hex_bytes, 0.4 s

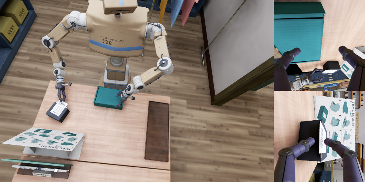R -444 1227 459, 22 20 -95, -12 -97 -23, 19, tips 0 -18 146, 0 18 147. L -11 1162 450, -46 89 -7, -6 -11 -99, 84, tips 0 51 146, 0 -50 147. Base. Camera 1303, 11 90 42, 99 -13 0

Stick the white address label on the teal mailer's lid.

7F180784F800800800D7A80080080080080080080080080080080080054F800800800800800800800800800
